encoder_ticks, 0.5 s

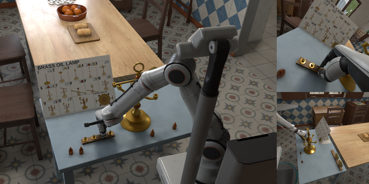R joints -54 24 121 -86 37 111, 468 386 788, 5 0 -100, 100 1 5, 0, tips 21 50 176, 23 78 178, 9 62 100, -14 57 90, -30 56 81. Torso joints 462. Camera -686 578 1975, 75 -24 -62, -27 -96 5
1431,2326,3424,1072,2473,3307,0,21,50,176,23,78,178,9,62,100,-14,57,90,-30,56,81,462

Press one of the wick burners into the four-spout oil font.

1423,2250,3432,1166,2512,3187,0,23,67,171,26,61,172,9,62,93,-14,58,82,-30,58,74,462
